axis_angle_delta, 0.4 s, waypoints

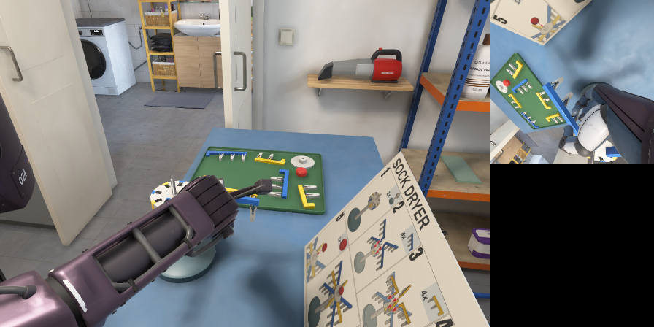R 462 -197 195, 29 95 -6, 2 -7 -100, 12, tips 14 22 91, 14 57 92, 6 36 63, -8 34 56, -18 33 50. Base. Camera 325 -667 556, 31 80 -52, 93 -37 -1

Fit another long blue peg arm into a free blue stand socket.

position: -4.3 -4.4 5.1; rotation: -0.39 0.73 -0.56 8.2; gripper: 1.2; thumb: 0.0 0.0 0.0; index: 0.0 0.0 0.0; middle: 0.0 0.0 0.0; ring: 0.0 0.0 0.0; little: 0.0 0.0 -0.1
base: 0.0 0.0 0.0
